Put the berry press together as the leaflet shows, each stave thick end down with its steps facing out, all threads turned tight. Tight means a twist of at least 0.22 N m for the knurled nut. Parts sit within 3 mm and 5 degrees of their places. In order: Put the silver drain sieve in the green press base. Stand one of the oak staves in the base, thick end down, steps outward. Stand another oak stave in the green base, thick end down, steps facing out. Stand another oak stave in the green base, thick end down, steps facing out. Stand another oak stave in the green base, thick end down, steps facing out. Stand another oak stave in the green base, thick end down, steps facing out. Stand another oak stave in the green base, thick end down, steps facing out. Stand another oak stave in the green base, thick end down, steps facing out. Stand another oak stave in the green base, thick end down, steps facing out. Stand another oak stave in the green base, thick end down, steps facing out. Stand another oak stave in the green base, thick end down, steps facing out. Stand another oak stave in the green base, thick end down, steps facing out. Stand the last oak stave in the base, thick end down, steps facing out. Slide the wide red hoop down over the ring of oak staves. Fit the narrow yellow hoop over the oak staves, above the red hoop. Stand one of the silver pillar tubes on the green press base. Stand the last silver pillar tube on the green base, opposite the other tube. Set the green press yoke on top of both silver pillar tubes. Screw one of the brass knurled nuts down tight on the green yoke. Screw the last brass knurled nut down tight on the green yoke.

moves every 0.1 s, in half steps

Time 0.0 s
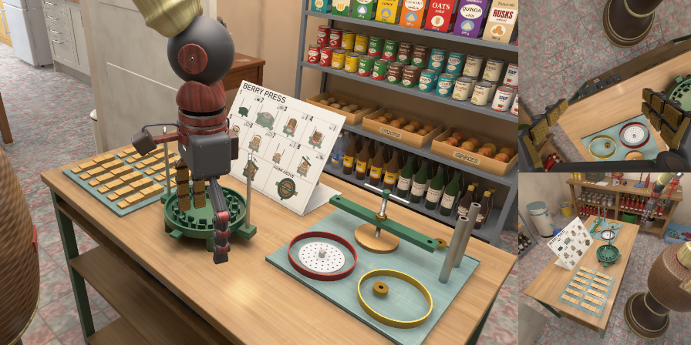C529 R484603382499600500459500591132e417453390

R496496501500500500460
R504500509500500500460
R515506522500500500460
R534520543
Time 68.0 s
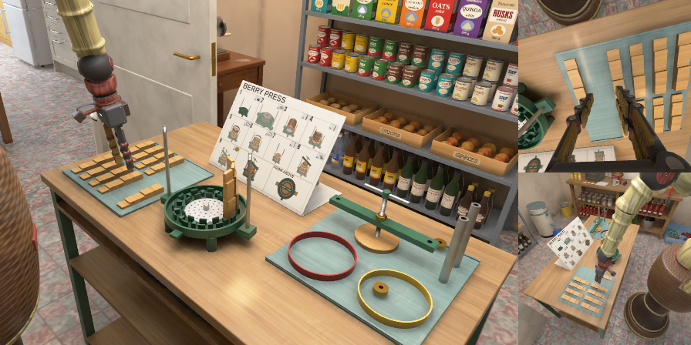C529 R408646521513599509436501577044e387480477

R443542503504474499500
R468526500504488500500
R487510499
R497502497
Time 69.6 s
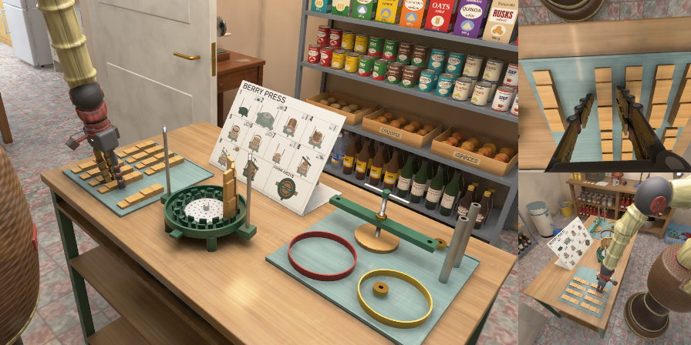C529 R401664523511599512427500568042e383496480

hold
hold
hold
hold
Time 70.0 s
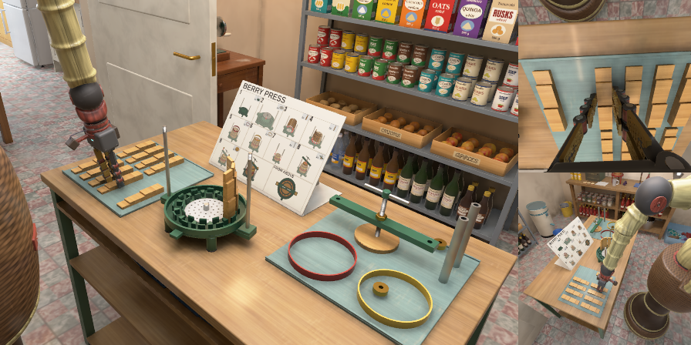C529 R401663523511599512427500568028e383496480

hold
R500496496
R500484496
R501472497499498498500
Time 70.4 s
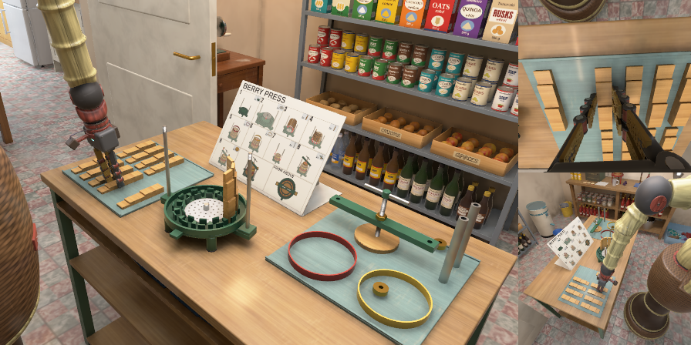C529 R401663522511599512427500568028e383495480

R512460497492494497500
R524456495482488498500
R538458494469478497500
R550462491453466495500
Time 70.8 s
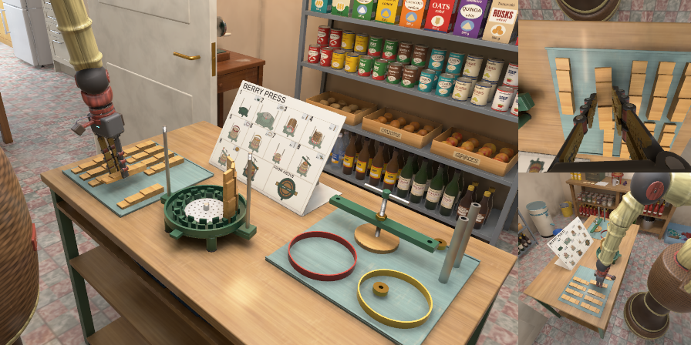C529 R406654522513599501420509560028e386487486

R553460492444460494500
R551460493443458492500
R551464493443456492500
R553468492443456492500
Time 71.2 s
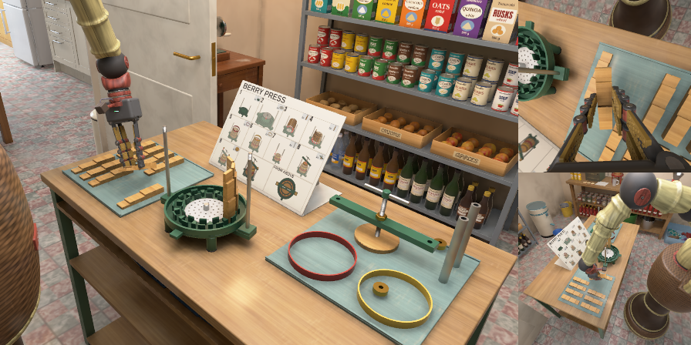C529 R418647521522592466408530523028e387492492

R555472493442456490500
R555476493442456490500
R556478495442456490500
R558480494442456490500
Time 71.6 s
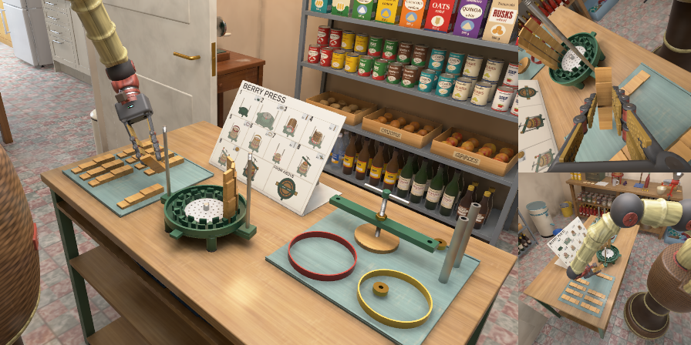C529 R430642521541570441409535478028e386508500

R560482494442456490500
R560488494443456492500
R562496495443454492500
R563504497445454491500
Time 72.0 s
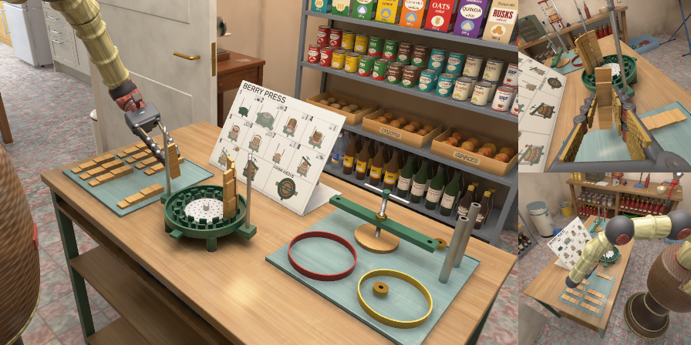C529 R444640520564541435424520438028e385525505

R557518497451460491500
R546530497458466493500
R529532497472476494500
R512526497488488496500
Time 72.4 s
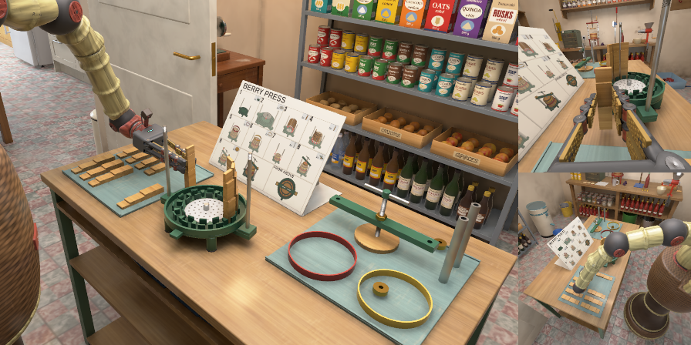C529 R454646520580518443442501419028e386543505

R502514499
hold
hold
R500502496
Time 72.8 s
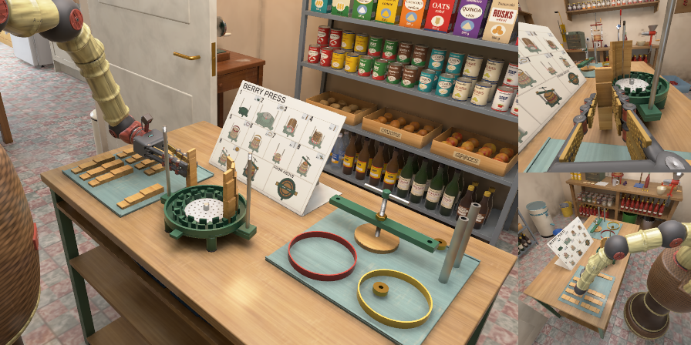C529 R455648520581517444443501418028e385545505

R500508496
R499510498
R499508498500498500513
R499502496
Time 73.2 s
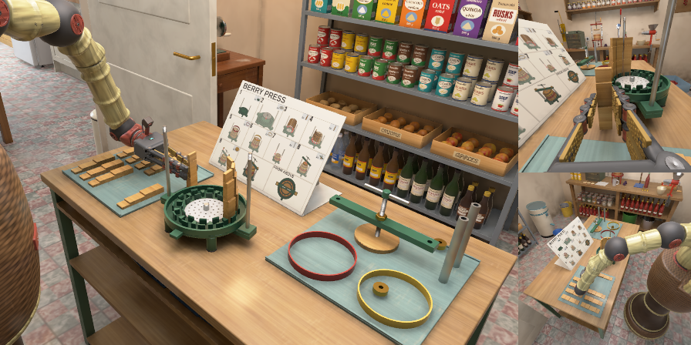C529 R455651520581517444443500418028e385548505

R499498496
hold
hold
hold
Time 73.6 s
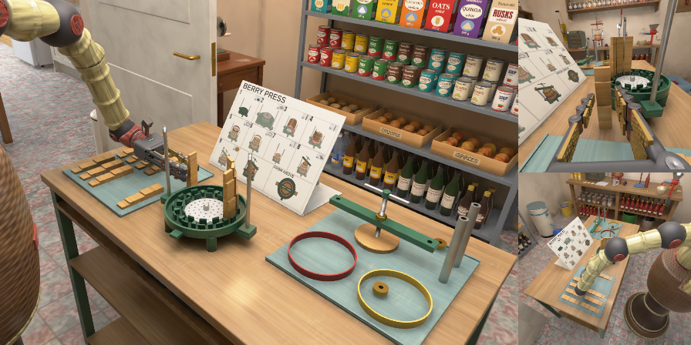C529 R455651520581517445444500417041e385548505

R497494499
R489494504
R477490511501502502500
R466484518507508502500
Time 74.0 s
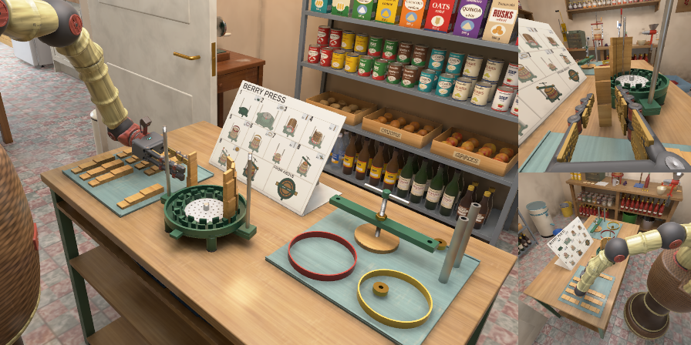C529 R452651522581518444443500418041e384548506

R462476519516514502500
R468466512533526507500
R477458507547538510483
R489452500551546510500
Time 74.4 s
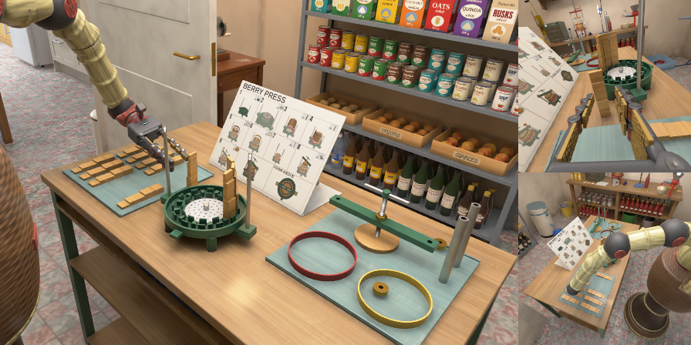C529 R446645525569534436429515431041e384536506

R496454495554548511500
R502456493554548511500
R507456491554548511500
R510458487554548511500
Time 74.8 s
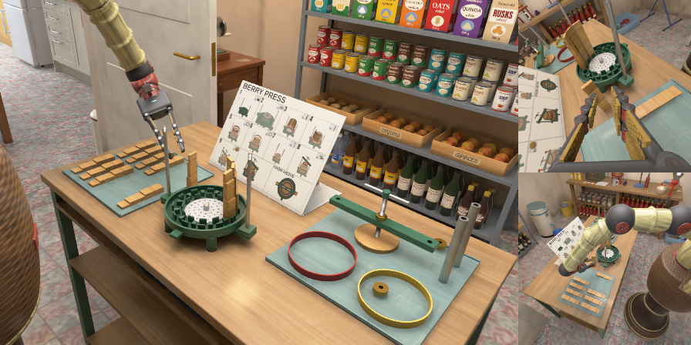C529 R446636525543564437410529469024e393513500

R514460486554546511500
R519464484555546513500
R526468483556548512500
R529474480554548511500
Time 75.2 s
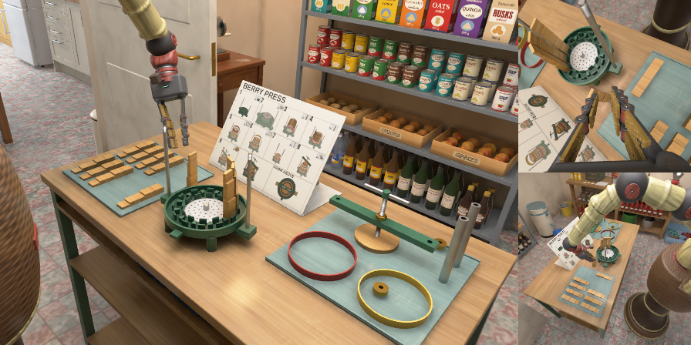C529 R450629522518589458404525513024e404490485

R532480477554546511500
R534490478552544512500
R534500476547540510500
R527508481533528507500
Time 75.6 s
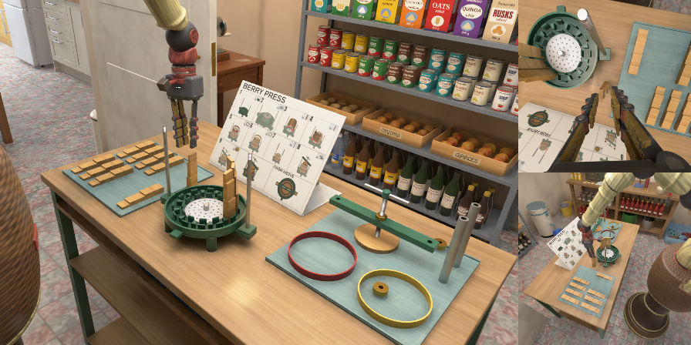C529 R457627518502600491414506550024e414477469

R515512488519516503500
R505508496509506501500
R500500496503502501500
hold
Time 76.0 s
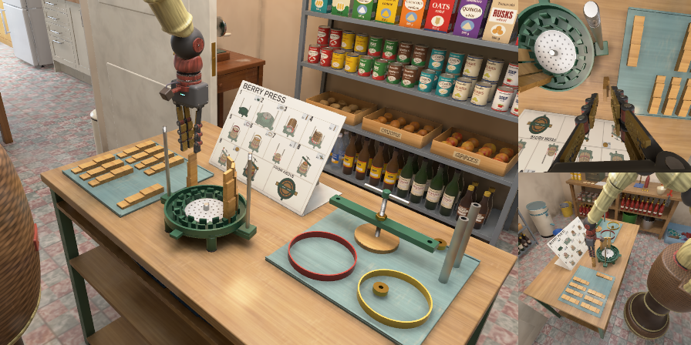C529 R459629517500600500417500556024e417477466

hold
hold
hold
hold
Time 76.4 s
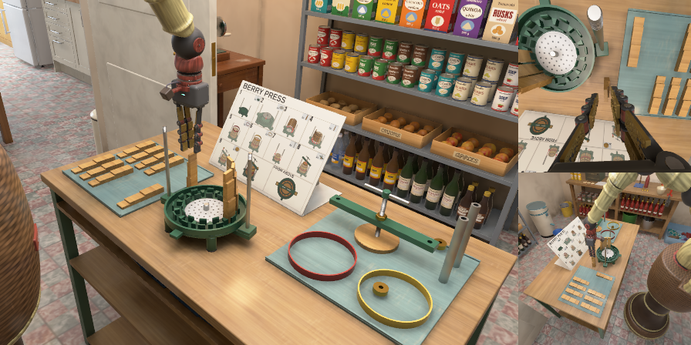C529 R459629517500600500418500557024e417477466

hold
hold
R499506498
R498516501
R498526501500498500500
